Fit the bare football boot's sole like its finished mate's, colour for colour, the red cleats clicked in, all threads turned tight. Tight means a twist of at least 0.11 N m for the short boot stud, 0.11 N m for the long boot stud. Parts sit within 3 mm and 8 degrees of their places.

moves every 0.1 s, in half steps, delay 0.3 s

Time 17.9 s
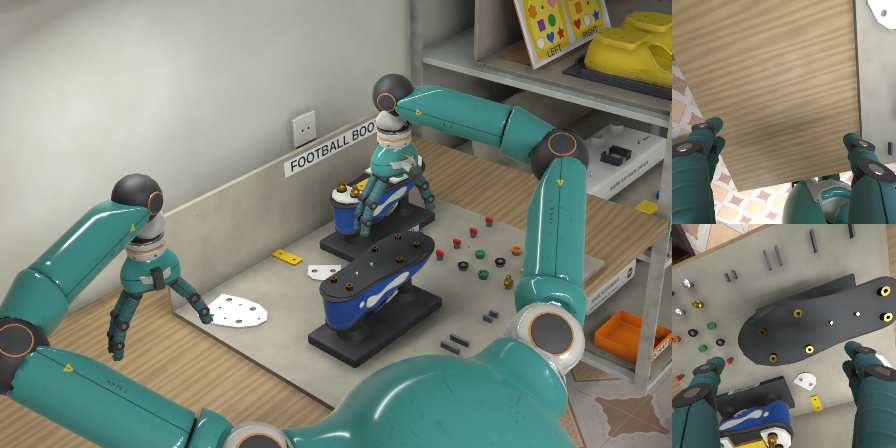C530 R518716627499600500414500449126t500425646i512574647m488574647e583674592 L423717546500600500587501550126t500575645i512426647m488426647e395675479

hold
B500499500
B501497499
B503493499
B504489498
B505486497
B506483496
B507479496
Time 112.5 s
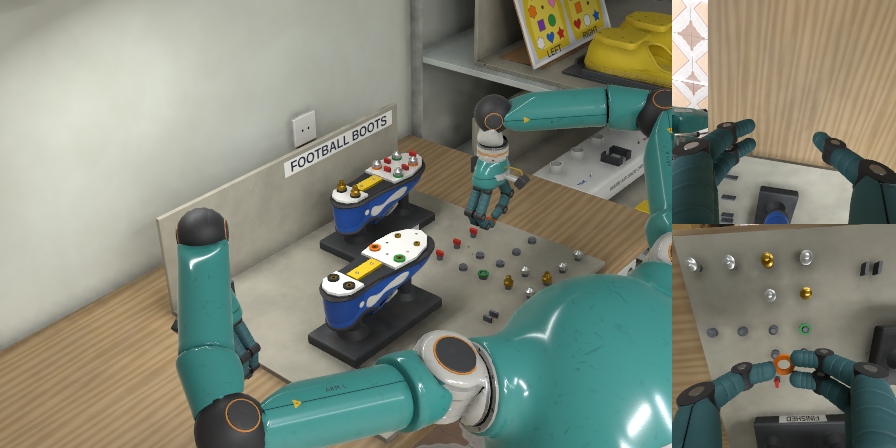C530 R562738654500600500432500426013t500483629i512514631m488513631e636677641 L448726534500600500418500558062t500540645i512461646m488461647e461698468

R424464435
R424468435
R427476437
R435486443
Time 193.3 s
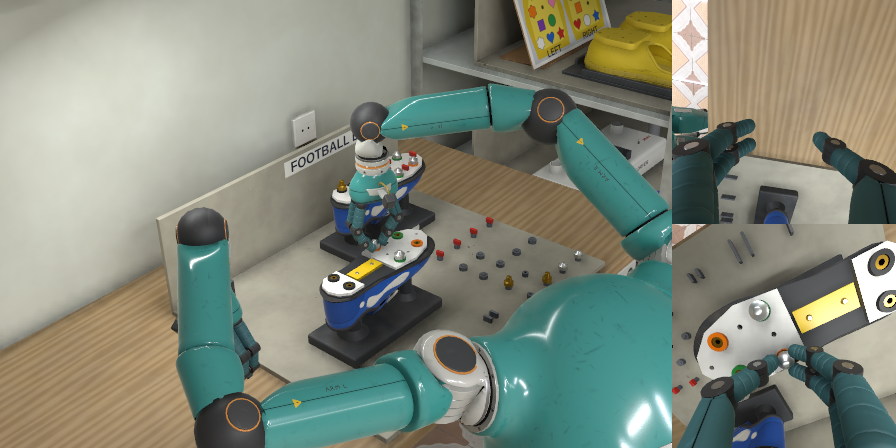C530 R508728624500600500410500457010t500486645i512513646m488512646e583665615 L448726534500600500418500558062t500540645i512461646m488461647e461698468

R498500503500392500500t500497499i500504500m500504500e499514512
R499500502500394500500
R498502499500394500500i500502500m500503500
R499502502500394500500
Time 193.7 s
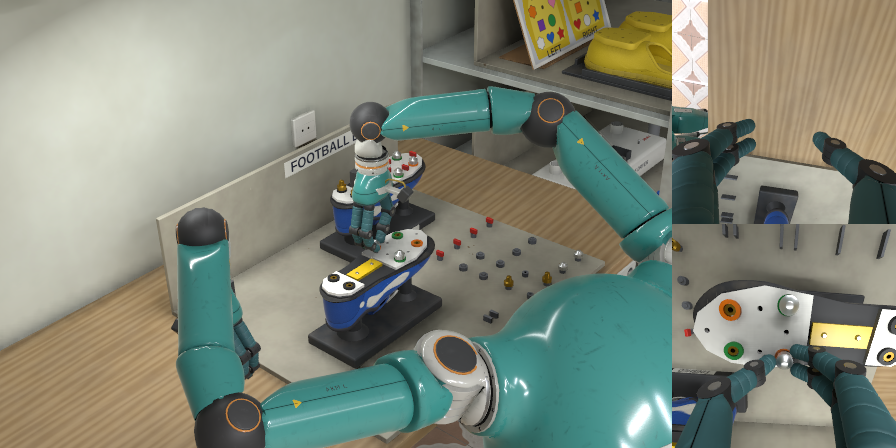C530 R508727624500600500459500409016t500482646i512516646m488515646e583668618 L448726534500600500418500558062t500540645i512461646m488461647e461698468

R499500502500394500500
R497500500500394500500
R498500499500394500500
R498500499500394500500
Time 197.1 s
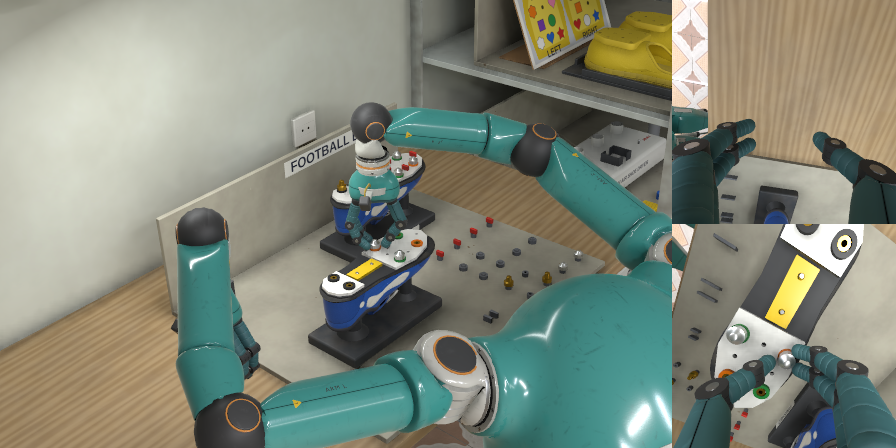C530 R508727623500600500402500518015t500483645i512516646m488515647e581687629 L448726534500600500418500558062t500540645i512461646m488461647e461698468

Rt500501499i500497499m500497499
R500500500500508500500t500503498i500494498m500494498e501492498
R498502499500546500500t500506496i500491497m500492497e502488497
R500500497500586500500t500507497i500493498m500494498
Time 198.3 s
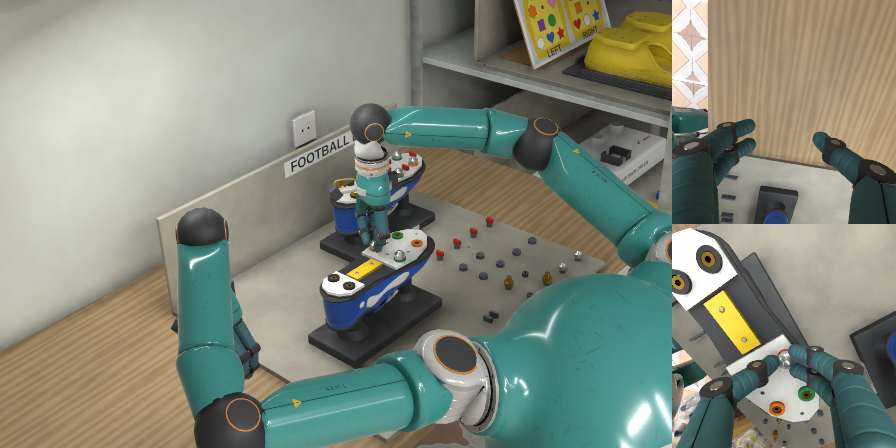C530 R508728623500600500486500599009t500486644i512513646m488513646e581683628 L448726534500600500418500558062t500540645i512461646m488461647e461698468

R497500500500608500500
R499500502502608501500
R499500502502608501500
R499500502500608500500e500482490
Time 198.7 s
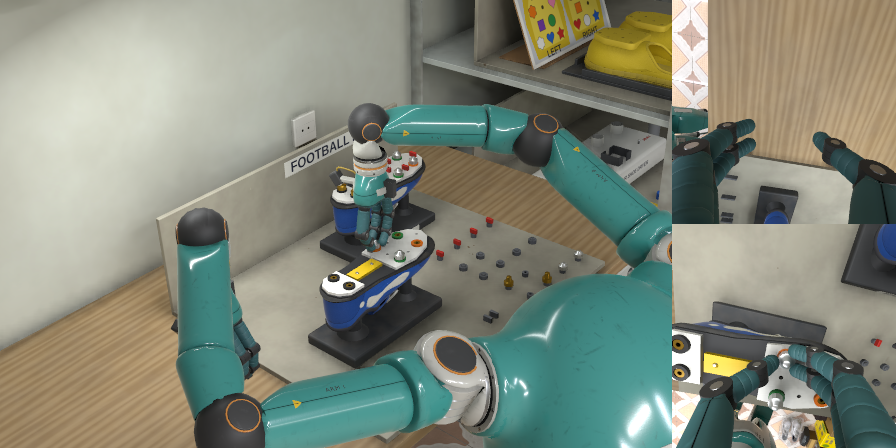C530 R507728623500600500562500578009t500486644i512513646m488513646e581680626 L448726534500600500418500558062t500540645i512461646m488461647e461698468

R499500502500608500500
R499500502500608500500
R502500501500608500500
R502500501500606500500
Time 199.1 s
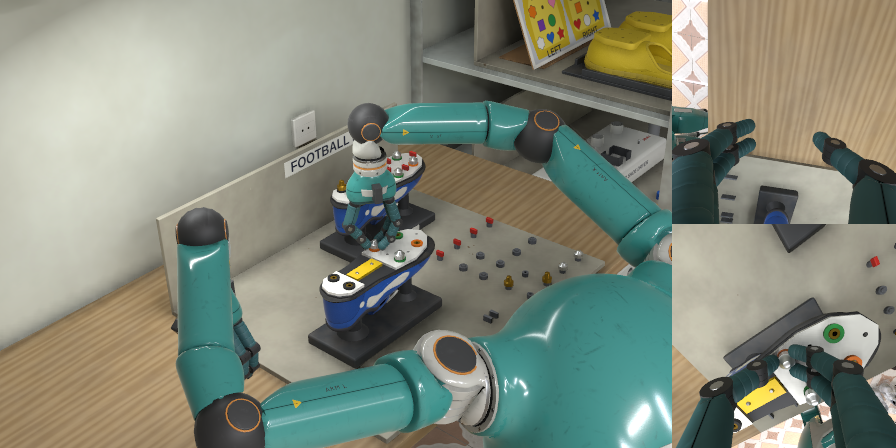C530 R507728623500600500600500509009t500486644i512513646m488513646e582677624 L448726534500600500418500558062t500540645i512461646m488461647e461698468

R502500501500606500500t500504499i500496499m500498500
R502500501500608500500
R503500500500608500500e501478486
R503500500500608500500t500505498m500497499
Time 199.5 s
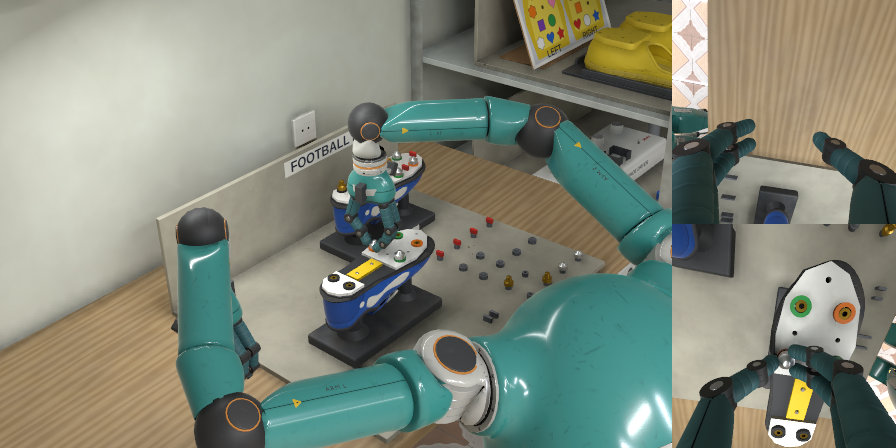C530 R507728624500600500575500434009t500486645i512513646m488513646e582674623 L448726534500600500418500558062t500540645i512461646m488461647e461698468

R503500500501608498500
R501500498501608498500t500506498
R501500498500608500500t500505498
R502500497502606501500
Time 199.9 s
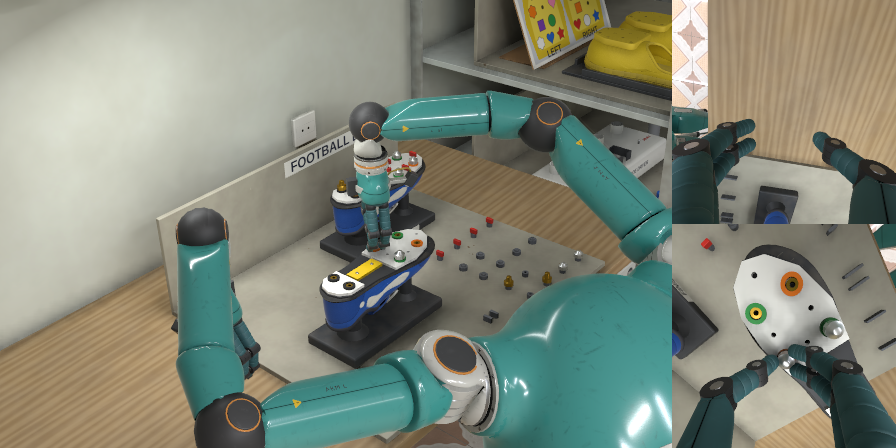C530 R508728624500600500504500400010t500486645i512512646m488513646e583670620 L448726534500600500418500558062t500540645i512461646m488461647e461698468

R502500497500608500500i500497499
R502500497500600500500
R501500498500562500500t500506498m500496499
R500500500500522500500
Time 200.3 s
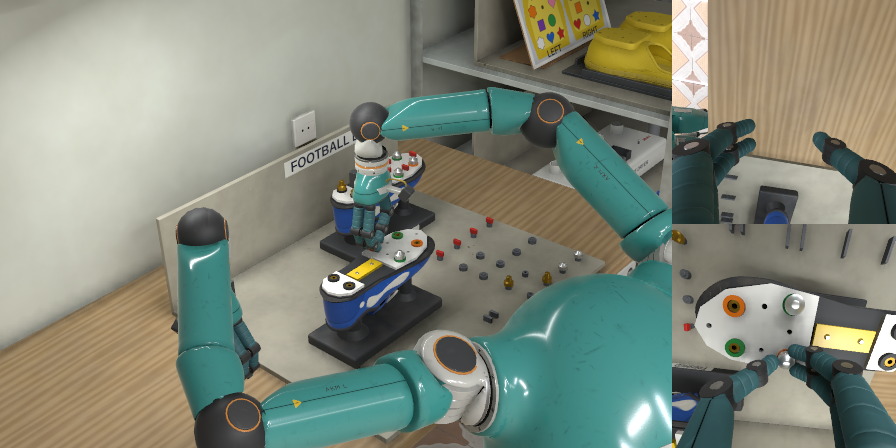C530 R508728624500600500438500421010t500486645i512512646m488513646e583668618 L448726534500600500418500558062t500540645i512461646m488461647e461698468

R500500500i500497498m500495498
hold
Ri500497499
Rt500502499i500499500m500498500
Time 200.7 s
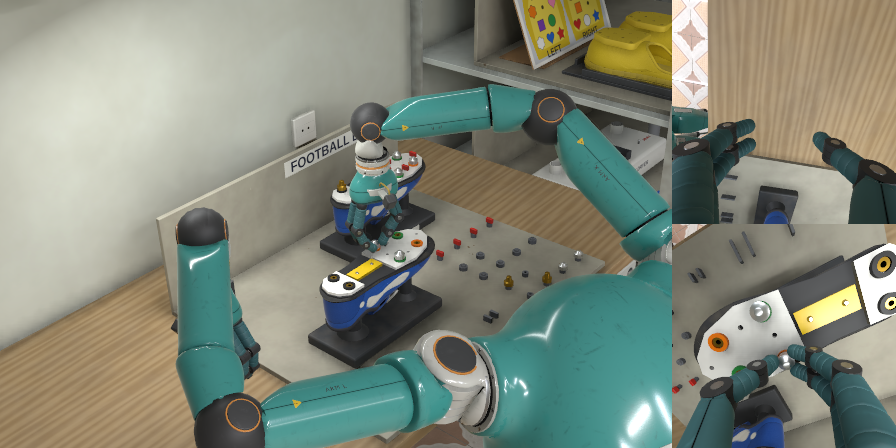C530 R508728624500600500409500459009t500486645i512512646m488514647e583666616 L448726534500600500418500558062t500540645i512461646m488461647e461698468

R500500500500496500500t500499500i500501500m500501500
R497500500499462502500t500498500i500502500m500502500e500502503
R497500500498420503500t500497500i500503500m500503500
R498498503498396503500t500497500i500504500m500504500
R498500503496390502500i500503500
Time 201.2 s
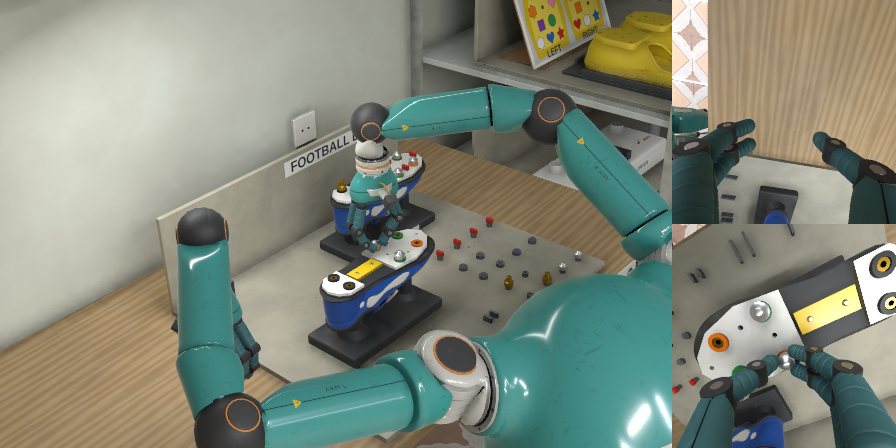C530 R508728624500600500411500454011t500485645i512513646m488515647e583666616 L448726534500600500418500558062t500540645i512461646m488461647e461698468

R496500502497390500500i500503500
R497500500497390500500t500499500
R498498499497390500500
R498500499498390499500
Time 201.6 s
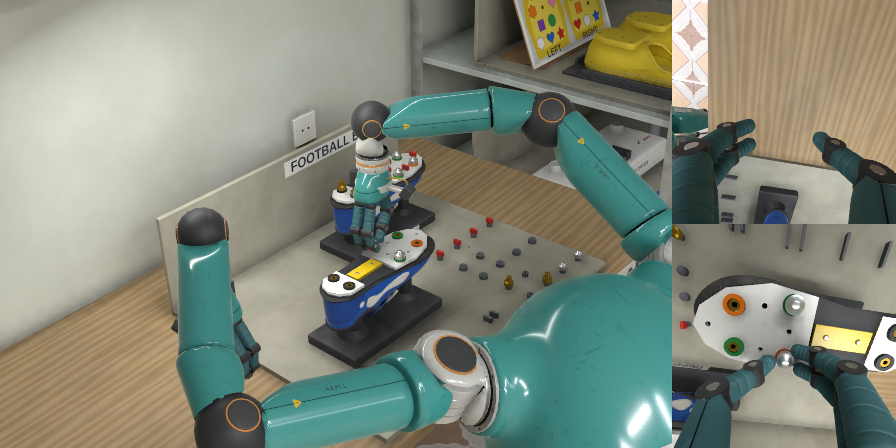C530 R508728624499600497467497406018t500482645i512516646m488518647e583671621 L448726534500600500418500558062t500540645i512461646m488461647e461698468

R497500498498390499500
R497500498500390500500i500501500e488512499
R498500499500390500500
R500500497500390500500
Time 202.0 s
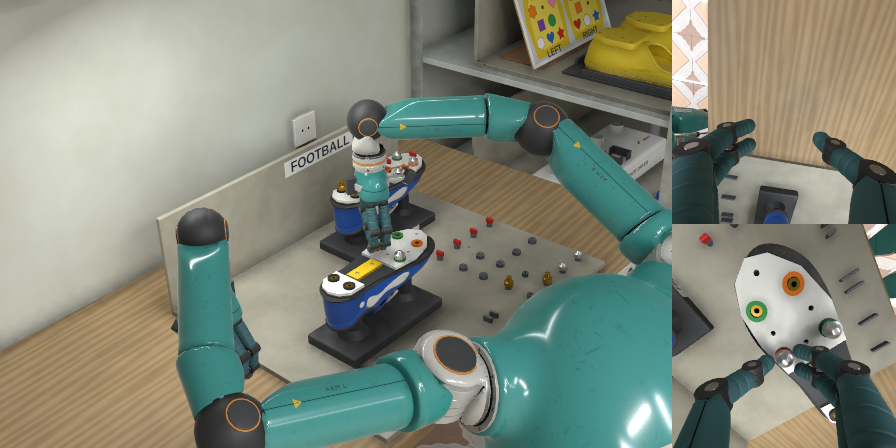C530 R507727624502600496547496412020t500481645i512518646m488519647e580676622 L448726534500600500418500558062t500540645i512461646m488461647e461698468

R500500497500390500500
R501500496500390500500
R502500497498390499500
R501500498498390499500t500499500e504504505
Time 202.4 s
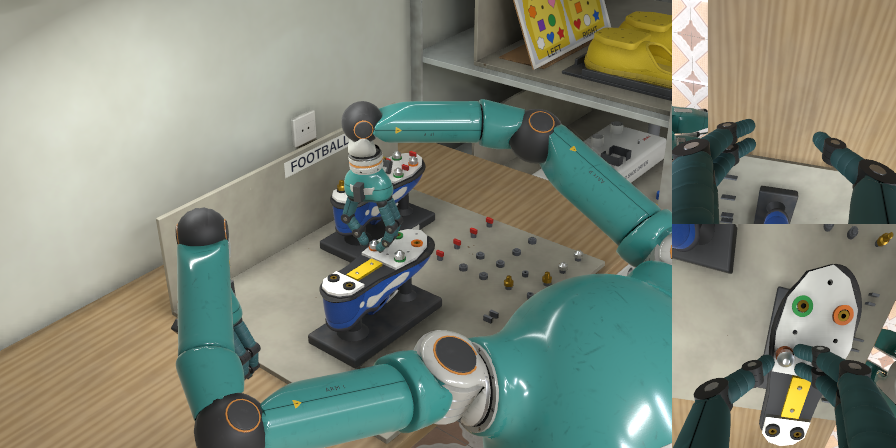C530 R507727624504600499594496465020t500481645i512518646m488519647e579677622 L448726534500600500418500558062t500540645i512461646m488461647e461698468

R501500498500392500500
R501500498500390500500
R503502500498390499500
R504500501498390499500
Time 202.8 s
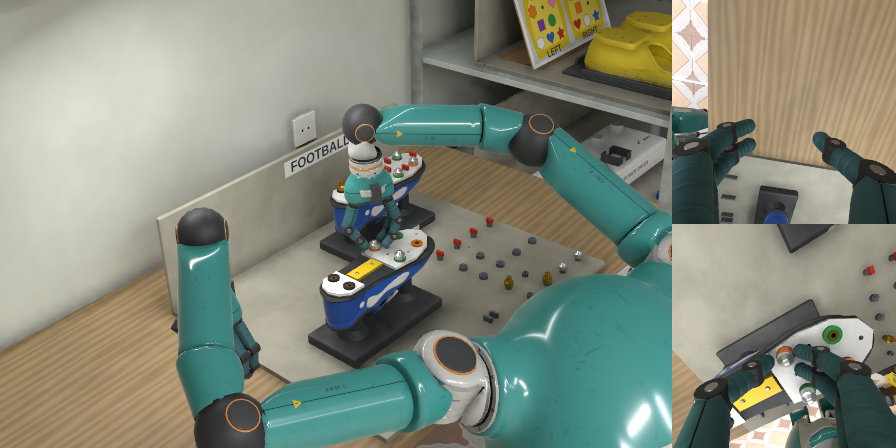C530 R507727623504600502584495554021t500481645i512519646m488519647e580679624 L448726534500600500418500558062t500540645i512461646m488461647e461698468

R504500501500390500500
R503500500500390500500
R502500501498390499500
R502500501498392499500e510508510
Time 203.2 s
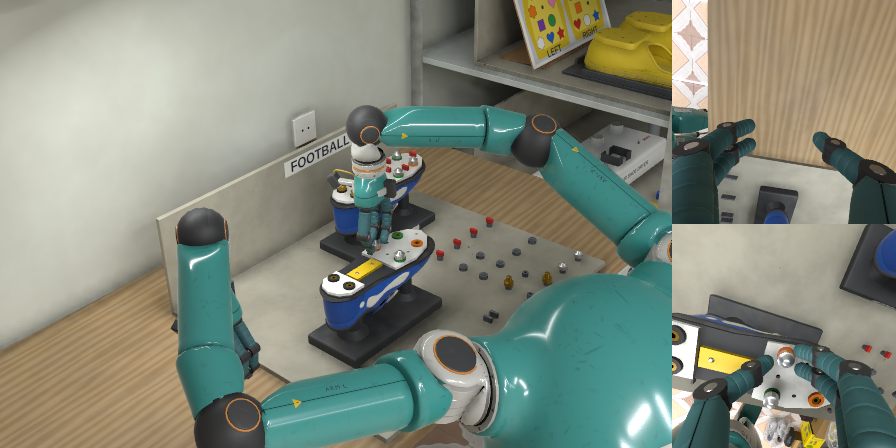C530 R508727623502600504527496596021t500480645i512519646m488519647e581681626 L448726534500600500418500558062t500540645i512461646m488461647e461698468

R502502501500420500500
R502500501500454500500
R500500500500480500500
R500500500
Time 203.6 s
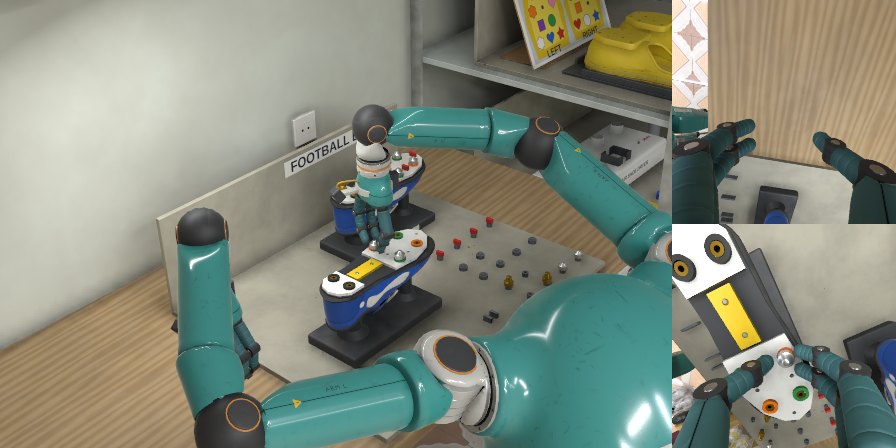C530 R508727623498600504448496585021t500480645i512519646m488519647e582684629 L448726534500600500418500558062t500540645i512461646m488461647e461698468

hold
hold
Rt500502500i500498500m500497500
R500500497500502500500t500504500i500496500m500495500
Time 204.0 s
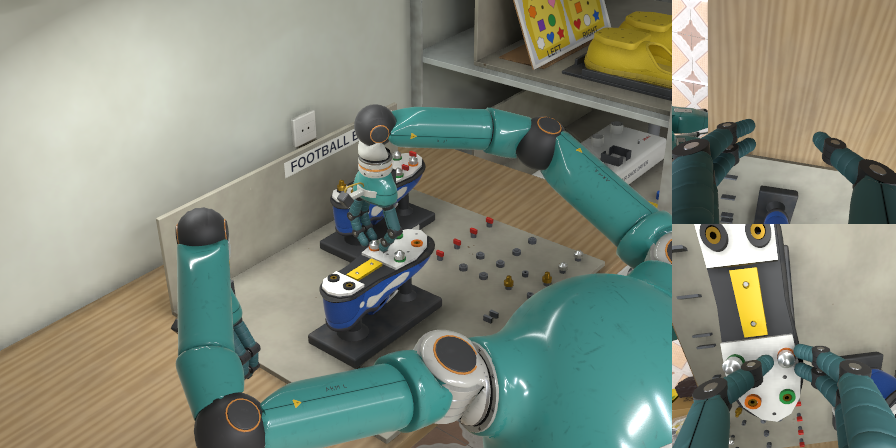C530 R508727623497600504431495572021t500480645i512519646m488519647e583684630 L448726534500600500418500558062t500540645i512461646m488461647e461698468

Rt500504500m500495500
Rt500504500i500496500m500495500
R500498500500502500500t500504500i500496500m500499499
Rt500504500i500501500m500500499
Rt500499500i500499500m500498499
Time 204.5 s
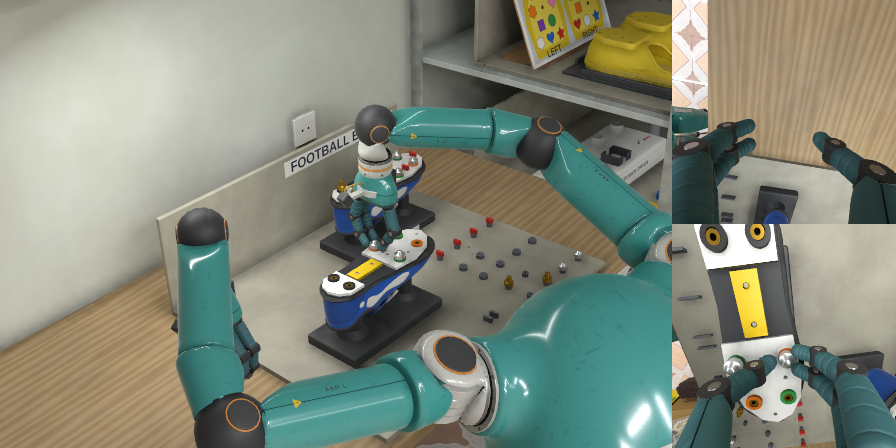C530 R508727623497600504432495573014t500484645i512516646m488515647e583684630 L448726534500600500418500558062t500540645i512461646m488461647e461698468

R500500500500502500500t500507497i500493498m500492498
Rt500514493i500487495m500487495
R500500500500508500500
R500500497500544500500m500490496
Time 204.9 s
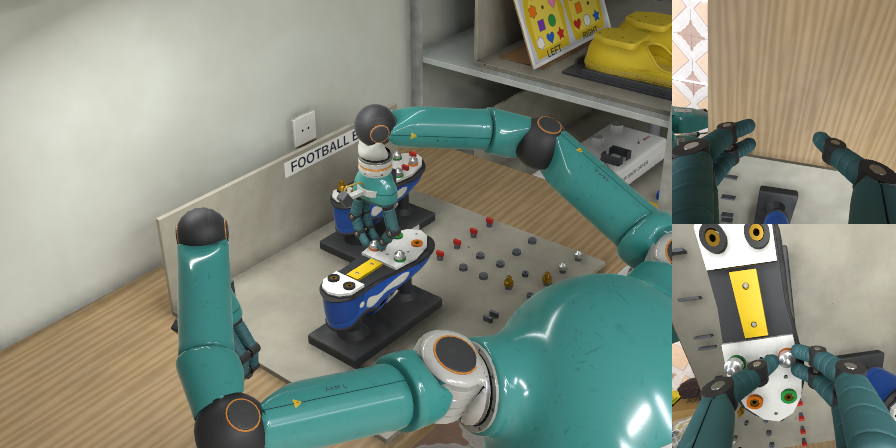C530 R508727623497600504433495574011t500486645i512515647m488514646e583684630 L448726534500600500418500558062t500540645i512461646m488461647e461698468

R498500496500584500500
R497500498500604500500t500513495i500489496m500490497
R497500498500608500500t500515494i500487495m500489496
R497500498500606500500t500516492i500485494m500487495e494486485
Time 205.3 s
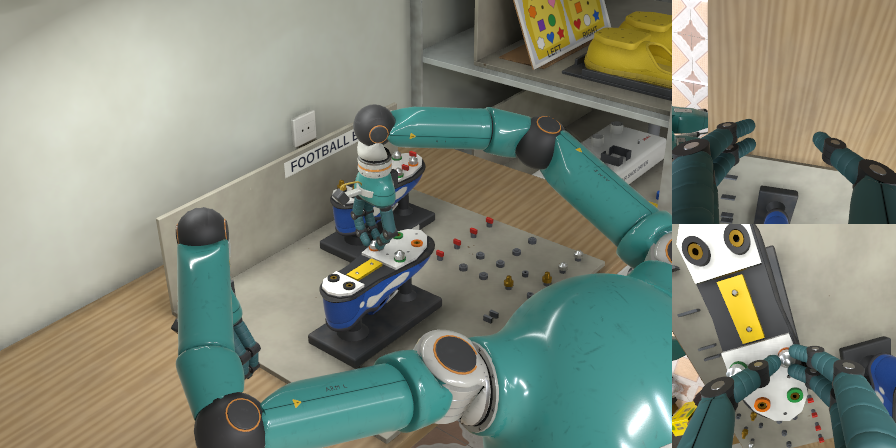C530 R508727623498600504460495591007t500488644i512513646m488511645e582683628 L448726534500600500418500558062t500540645i512461646m488461647e461698468

R496502499502606501500t500516492
R497502500502606501500t500516492i500484493m500486494
R497504500500606500500t500509496i500488495m500489496
R497506500500608500500t500507497
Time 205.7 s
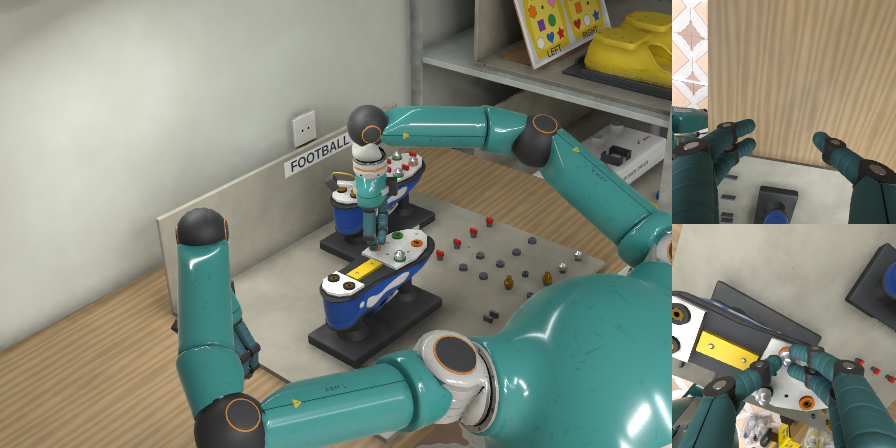C530 R507727622502600504538495592002t500492643i512512646m488510646e580680625 L448726534500600500418500558062t500540645i512461646m488461647e461698468

R499506502500608500500
R499506502500606500500t500505498i500490496m500492496e499490492
R499506502500606500500t500501500i500494497m500496498
R499506502500608500500t500498501i500497498m500499499
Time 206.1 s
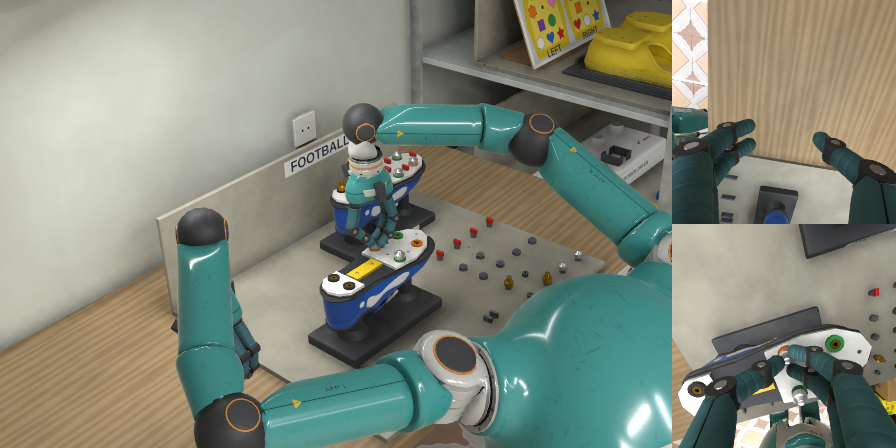C530 R507727623504600502593496537001t500492643i512512646m488509646e579679623 L448726534500600500418500558062t500540645i512461646m488461647e461698468

R500506503500606500500
R502506501500606500500
R502506501500602500500i500498500
R500506500500574500500
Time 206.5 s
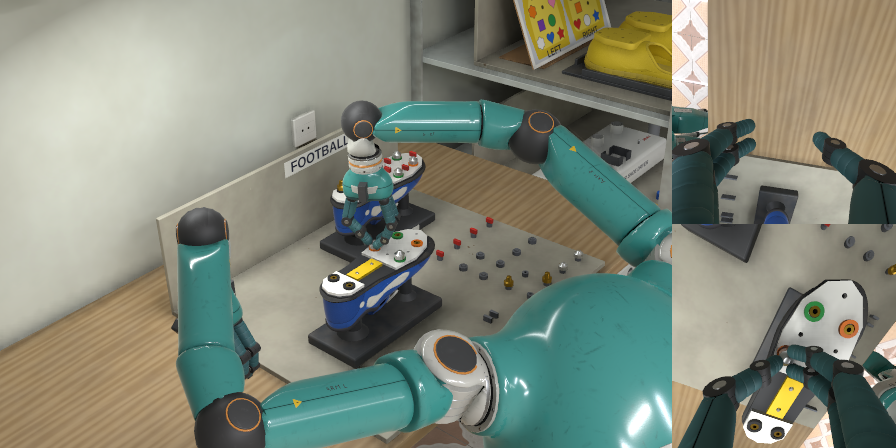C530 R507727624504600498591496459003t500490643i512512645m488509645e579677622 L448726534500600500418500558062t500540645i512461646m488461647e461698468

R500506500498542499500
R498506499498518499500m500500501
R498506499500506500500
Rt500503499m500498499
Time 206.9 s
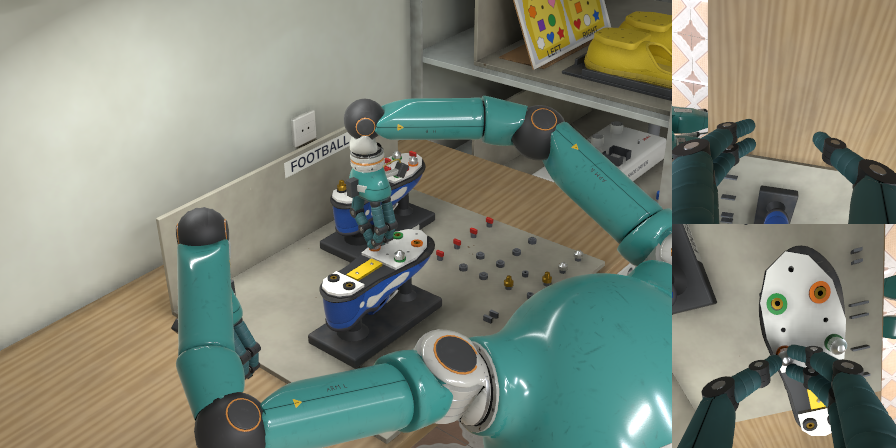C530 R507727624502600496556496417004t500489644i512511646m488509645e580675622 L448726534500600500418500558062t500540645i512461646m488461647e461698468

hold
Rt500504499i500497499m500497499
Rt500505499i500496499m500496499
Rt500505498
R500506497500496500500t500502499i500499499m500499499
R498508496500492500500t500495501i500504500m500505500
R497506498498486499500t500491502i500507501m500509501
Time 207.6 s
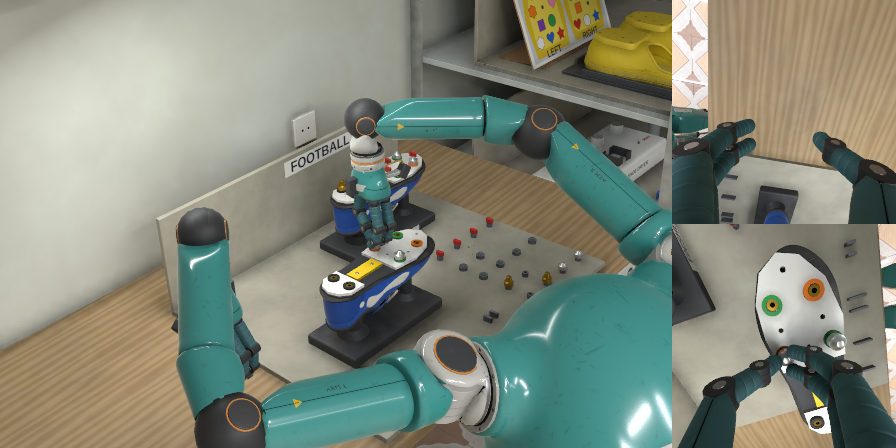C530 R507726624502600497553496415003t500490644i512511646m488509646e580675622 L448726534500600500418500558062t500540645i512461646m488461647e461698468

R500506497498474499500t500491502i500507502m500509502
R500504497500440500500t500493501i500506501e498502499
R501502498499408502500t500497500
R500500497500396500500t500499500i500501500m500501500
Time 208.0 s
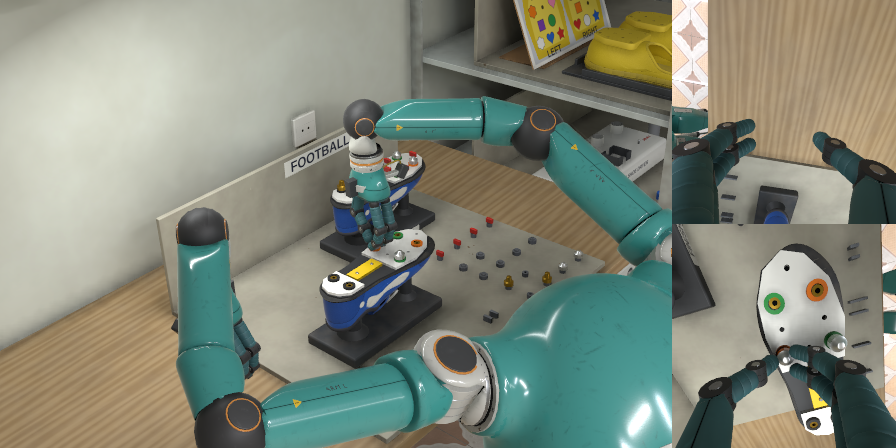C530 R507727624503600496559495419014t500484645i512515646m488515646e580676622 L448726534500600500418500558062t500540645i512461646m488461647e461698468

R501500498500394500500t500501500
R500500497500392500500i500499500
R501500498500392500500
R501502498498392499500
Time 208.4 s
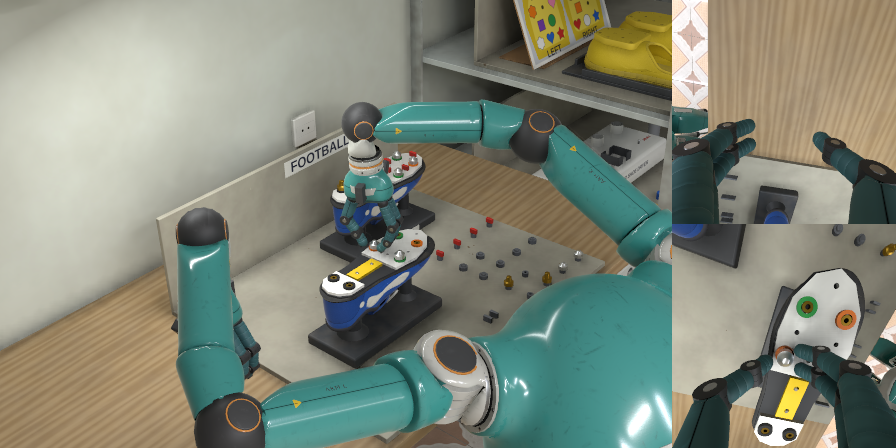C530 R507727623504600499598496483022t500480645i512519647m488519647e579678622 L448726534500600500418500558062t500540645i512461646m488461647e461698468

R503500500498392499500
R503500500500392500500e508502509
R503500500500398500500
R502500497500428500500
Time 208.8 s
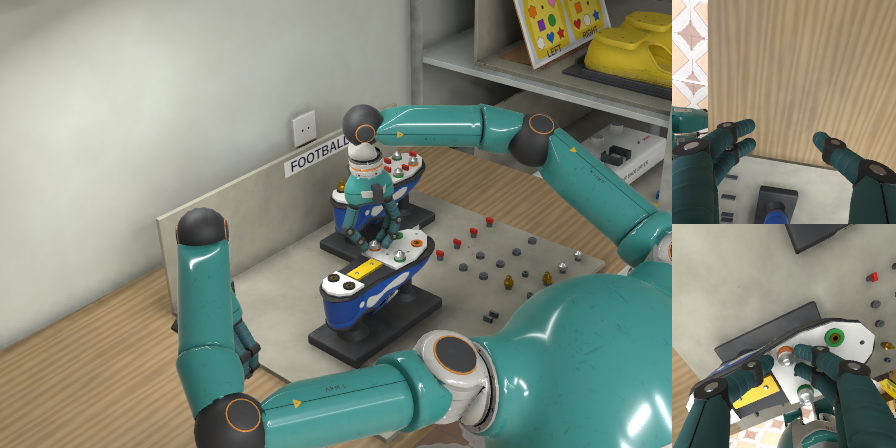C530 R507727623504600502580496560021t500480645i512518647m488519647e579680624 L448726534500600500418500558062t500540645i512461646m488461647e461698468

R501500498500460500500
R500500500500484500500
hold
hold
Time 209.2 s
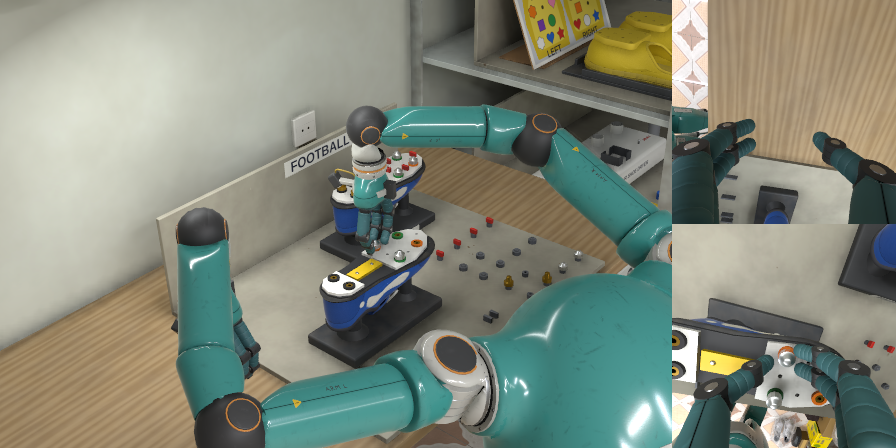C530 R508727622501600504537495593021t500480645i512518647m488519647e581681626 L448726534500600500418500558062t500540645i512461646m488461647e461698468

R497500500t500504500i500496500m500495500
Rt500505500i500495500
Rt500505500i500495500m500494500
Rt500505500i500495500m500497500
R500500500500502500500t500505500i500500499m500500499
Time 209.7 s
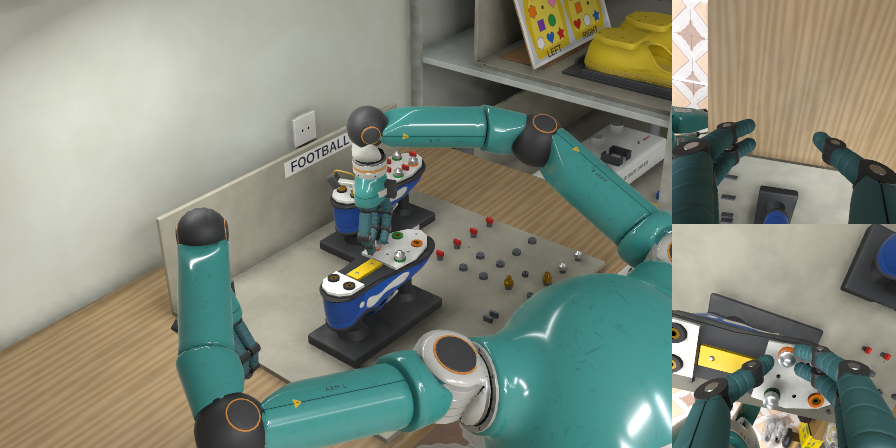C530 R507727622502600504535496593017t500482645i512517647m488517647e580681626 L448726534500600500418500558062t500540645i512461646m488461647e461698468

Rt500503499i500497499m500496499
R500500500500502500500t500511495i500490496m500489496
Rt500517490i500484493m500483493
R500500500t500519490i500483493m500482493
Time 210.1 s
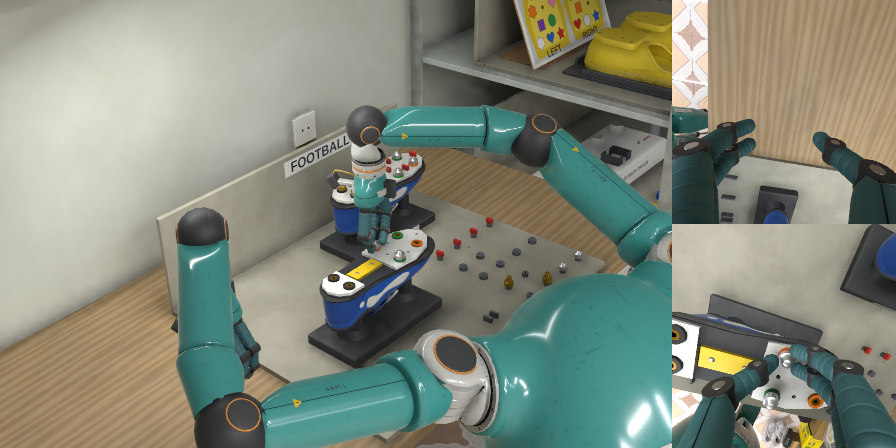C530 R507727623502600504536495593011t500486646i512514647m488515647e580681626 L448726534500600500418500558062t500540645i512461646m488461647e461698468

R500500500500506500500t500519490
R500500500500526500500
R498500499500546500500m500483492
R498500499500556500500m500482492
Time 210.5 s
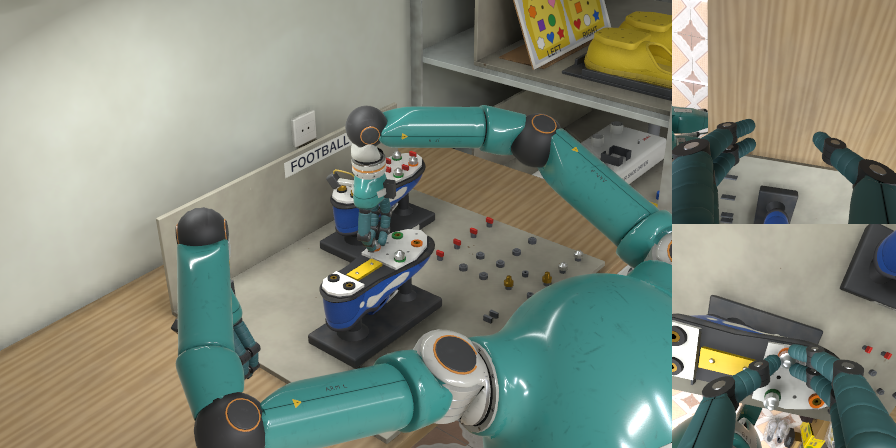C530 R507728623502600504537495593008t500488645i512513646m488513647e580681626 L448726534500600500418500558062t500540645i512461646m488461647e461698468

R498500499500556500500
R498500499500546500500
R501500498500532500500
R501502498500518500500
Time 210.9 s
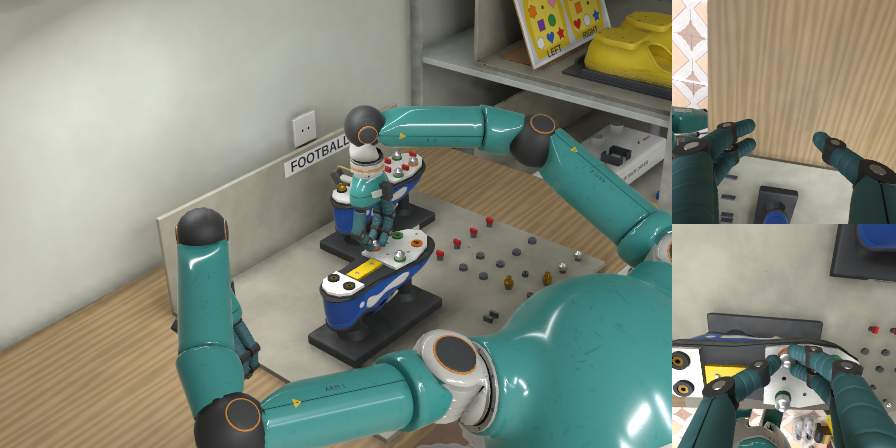C530 R507727623503600504566495575006t500489644i512511646m488513647e579680624 L448726534500600500418500558062t500540645i512461646m488461647e461698468

hold
hold
R501502496498500499500i500488494m500481491
hold
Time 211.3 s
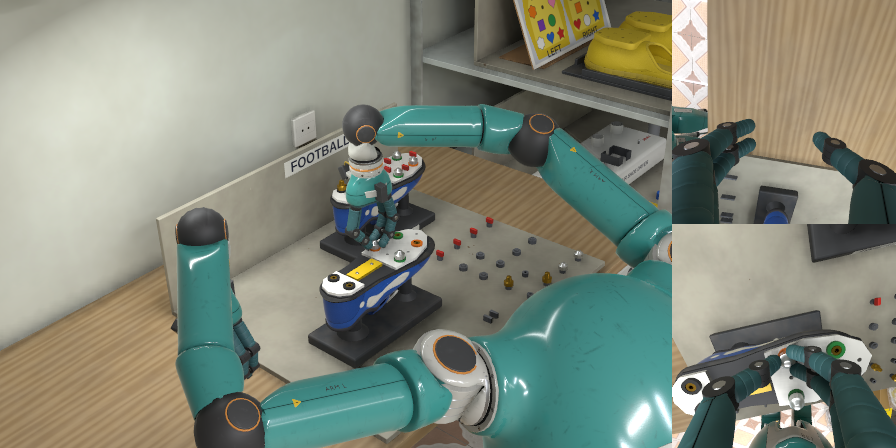C530 R507727623503600503580495560006t500489644i512510646m488513647e579680624 L448726534500600500418500558062t500540645i512461646m488461647e461698468

hold
R501502496500530500500
R501502496500558500500
R502502494498554499500
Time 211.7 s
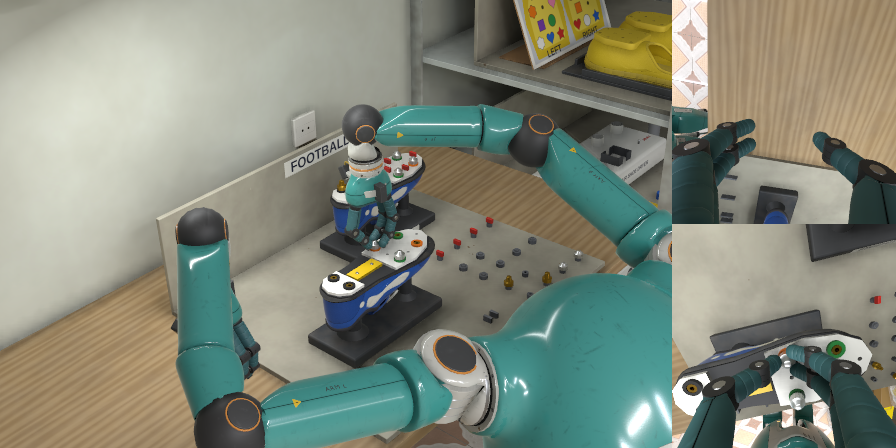C530 R507727623503600503580496560006t500489644i512510646m488514647e579680624 L448726534500600500418500558062t500540645i512461646m488461647e461698468

R500502493498536499500t500515493i500490496m500479491
R502502491498518499500t500511496i500494498m500483493
R502502491500506500500t500506498i500497499m500486494
Rt500503500i500501500m500489496
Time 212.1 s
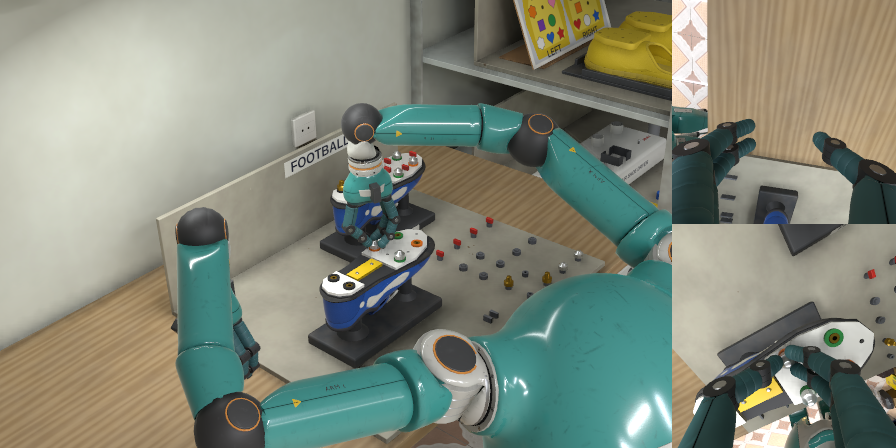C530 R507727624504600502594496534004t500490643i512509645m488514647e579679623 L448726535500600500418500558062t500540645i512461646m488461647e461698468

Rt500501500i500502501m500491497
hold
Ri500503501
Ri500502500m500493497
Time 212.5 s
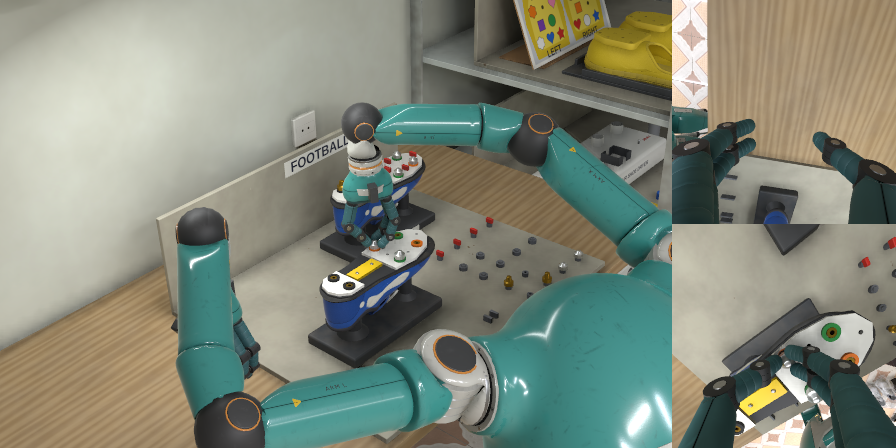C530 R507727624504600502597496526005t500489644i512509645m488514647e579679623 L448726535500600500418500558062t500540645i512461646m488461647e461698468

R502504491498498499500t500501500i500501500m500498499
R502504491498494499500t500499500m500501500
R502504491498486499500t500498500i500502500m500502500e500496497
R502504491498474499500t500496500i500504500m500503500
R502504491498448499500t500496500i500505501m500504500
R505502494498422499500t500495500i500509501
R506502495498410499500t500496501i500510502m500501500
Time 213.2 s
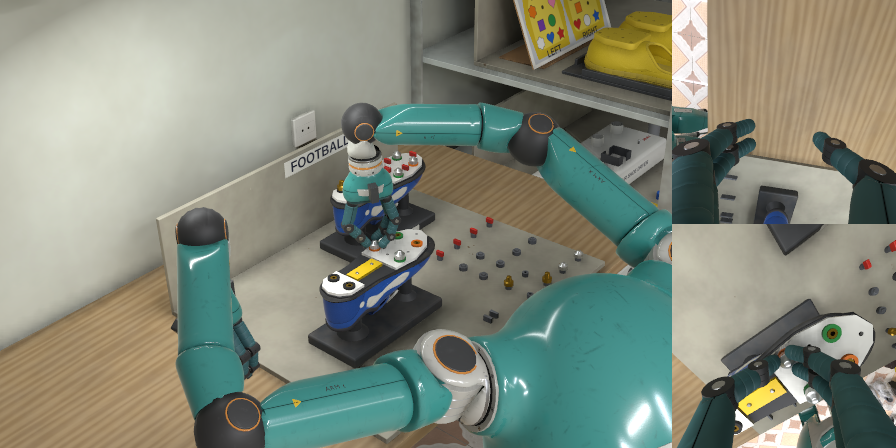C530 R507727624504600502595496530008t500487645i512509645m488516647e579679623 L448726534500600500418500558062t500540645i512461646m488461647e461698468

R504502498498408499500i500509502
R502502501500408500500m500499499
R502502501500408500500i500500501
R502500501498410499500i500498500
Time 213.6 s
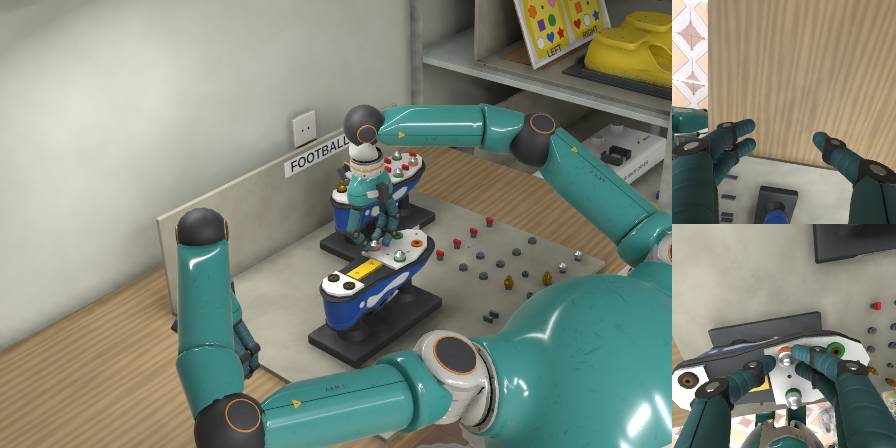C530 R507727622503600504563495578020t500481645i512518646m488519647e580681625 L448726534500600500418500558062t500540645i512461646m488461647e461698468

R502500501498410499500
R502500501500410500500e508504509
R502500501500414500500i500499500
R502500501500438500500
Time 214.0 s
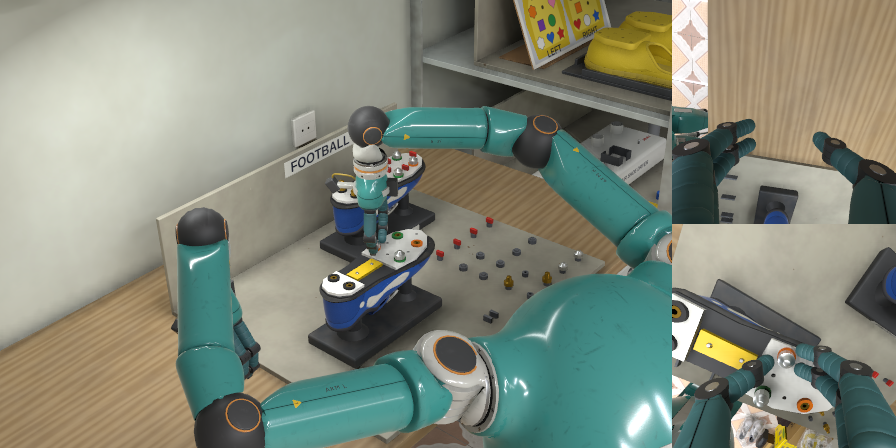C530 R508728623500600504499496600021t500481646i512520647m488518646e581683628 L448726534500600500418500558062t500540645i512461646m488461647e461698468

R502500501500464500500
R500500500500484500500
R500500500
hold
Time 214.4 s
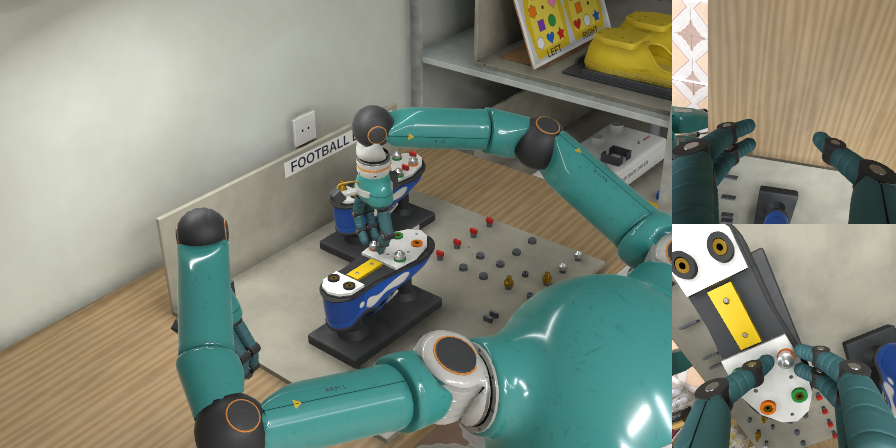C530 R508728623498600504448495585021t500481646i512519647m488518646e583684629 L448726534500600500418500558062t500540645i512461646m488461647e461698468

hold
R501500498t500505500i500494500m500496500
hold
R501500498500502500500t500505500i500494500m500496500
Rt500505500i500498499m500495500
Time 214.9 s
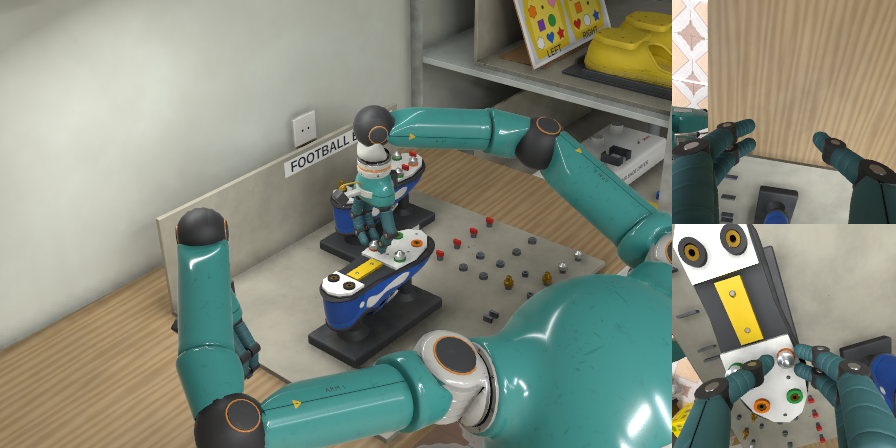C530 R508728623498600504445495583019t500482646i512518647m488518646e583684629 L448726534500600500418500558062t500540645i512461646m488461647e461698468

Rt500505500i500499499
R500500500500502500500t500504498i500494498m500498499
Rt500511495i500488496m500492497
Rt500515492i500485494m500489495
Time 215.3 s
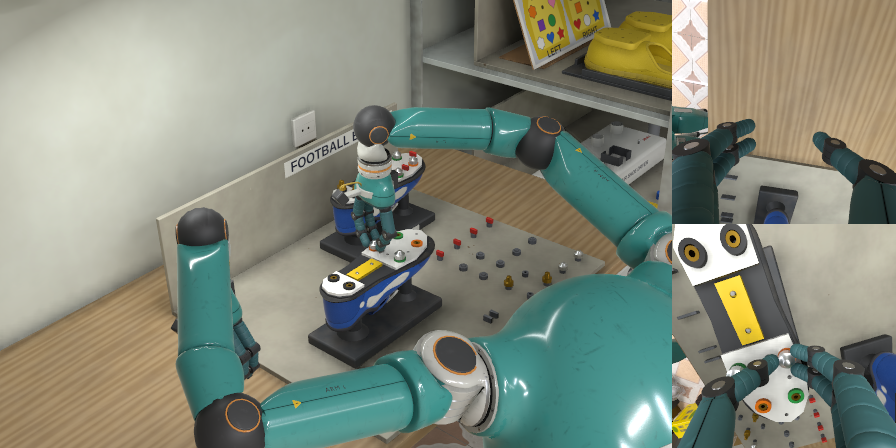C530 R508728623498600504446495584011t500487646i512515647m488514647e583684629 L448726534500600500418500558062t500540645i512461646m488461647e461698468

R500500500500502500500t500514493i500486495
R500500500500506500500t500515493i500486495
R500500500500524500500
R500500500500546500500
